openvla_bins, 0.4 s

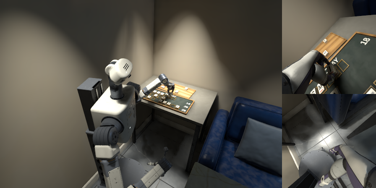R 96 523 1118, -64 30 71, 73 53 43, 96, tips 15 -12 123, 21 106 124, 4 106 125, -13 107 122, -28 104 102. L 298 -12 1552, 4 83 56, -75 39 -53, 18, tips 15 -23 124, 15 -68 125, 6 -44 65, -9 -41 57, -21 -41 52. Base. Camera 1672, -2 -84 -54

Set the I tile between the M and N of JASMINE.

128 128 128 128 128 128 255 128 128 128 128 128 128 128 128 128 128 128 128 128 128 128 103 132 151 128 93 105 10 128 128 128 128 128 128 128 127 128 127 127 128 128 128 128 128 128 128
